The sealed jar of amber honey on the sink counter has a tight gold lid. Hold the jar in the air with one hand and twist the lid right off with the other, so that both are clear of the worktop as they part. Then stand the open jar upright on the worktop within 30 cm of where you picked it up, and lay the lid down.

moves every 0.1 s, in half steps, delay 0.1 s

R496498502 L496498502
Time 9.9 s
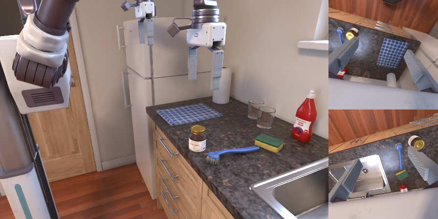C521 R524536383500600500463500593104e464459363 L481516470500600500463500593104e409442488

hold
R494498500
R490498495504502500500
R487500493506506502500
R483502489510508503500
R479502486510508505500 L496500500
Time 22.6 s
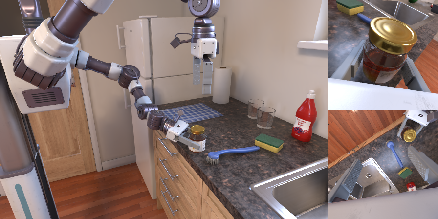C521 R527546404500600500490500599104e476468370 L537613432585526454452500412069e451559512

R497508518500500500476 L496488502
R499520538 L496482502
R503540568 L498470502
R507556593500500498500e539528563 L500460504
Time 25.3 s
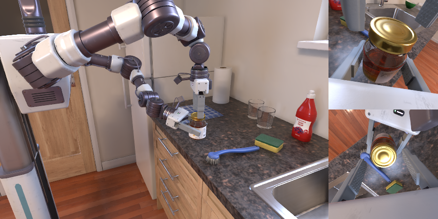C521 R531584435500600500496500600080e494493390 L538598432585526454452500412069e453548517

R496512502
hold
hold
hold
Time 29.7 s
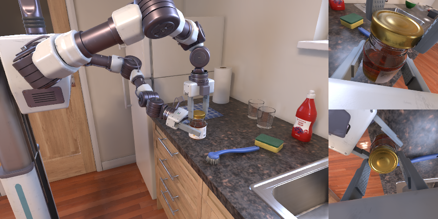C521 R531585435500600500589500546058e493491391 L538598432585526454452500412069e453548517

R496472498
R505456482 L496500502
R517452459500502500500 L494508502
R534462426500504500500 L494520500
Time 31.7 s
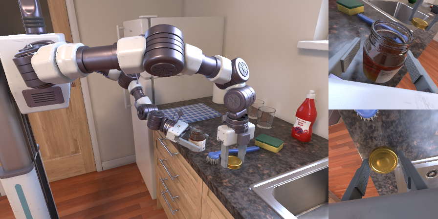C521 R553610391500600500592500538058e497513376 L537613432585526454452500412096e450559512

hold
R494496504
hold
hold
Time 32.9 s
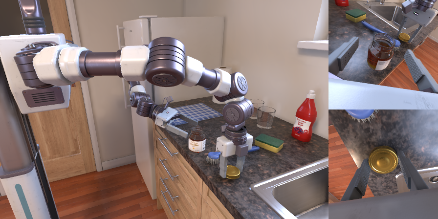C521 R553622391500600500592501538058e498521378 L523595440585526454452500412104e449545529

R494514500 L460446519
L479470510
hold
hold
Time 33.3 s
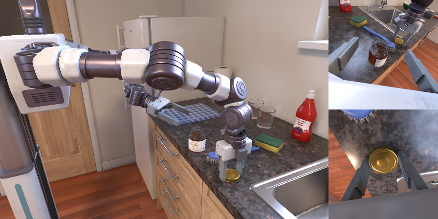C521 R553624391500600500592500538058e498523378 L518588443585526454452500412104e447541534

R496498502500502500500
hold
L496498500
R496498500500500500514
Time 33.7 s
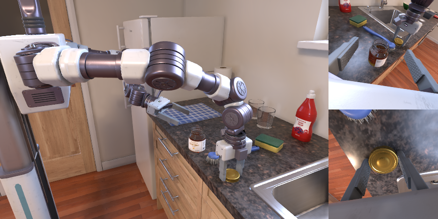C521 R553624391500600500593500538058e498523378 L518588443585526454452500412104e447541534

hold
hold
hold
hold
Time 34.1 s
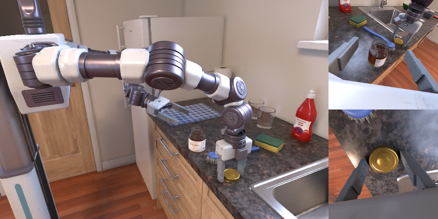C521 R553623391500600500593500538072e498523378 L517588443585526454452500412104e447541534

hold
R498490502500500500517
R498470502
R496436502
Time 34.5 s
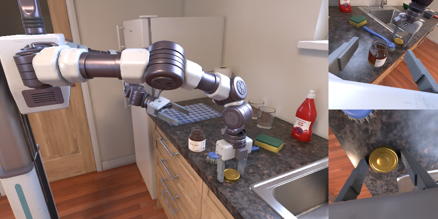C521 R553622391500600500593500538082e498521378 L518588443585526454452500412104e447541534

R494404500
R494396500
R494412500
R494444502
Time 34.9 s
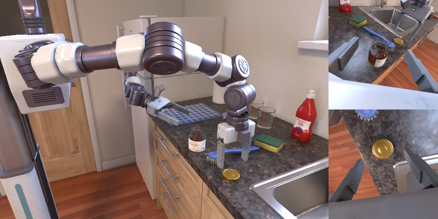C521 R553604391500600500593500538088e497510375 L517588443585526454452500412104e447541534

R496474502
hold
hold
hold
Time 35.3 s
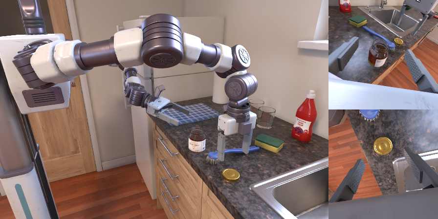C521 R553601391500600500593500538088e496508375 L518588443585526454452500412104e447541534

hold
hold
hold
hold
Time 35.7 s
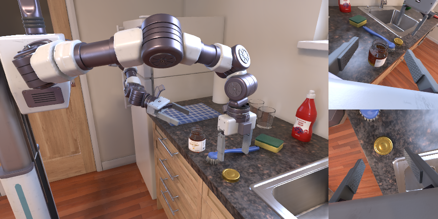C521 R553601391500600500593500538088e496508375 L517588443585526454452500412104e447541534

hold
hold
hold
hold
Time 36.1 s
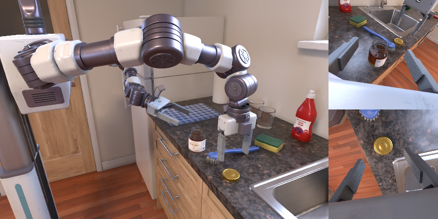C521 R553601391500600500593500538088e496508375 L518588443585526454452500412104e447541534

hold
hold
hold
hold
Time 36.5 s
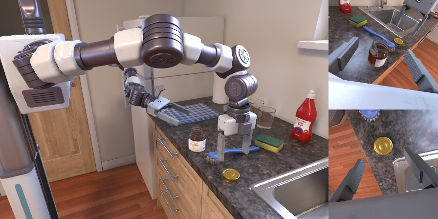C521 R553601391500600500593500538088e496508375 L518588443585526454452500412104e447541534

done
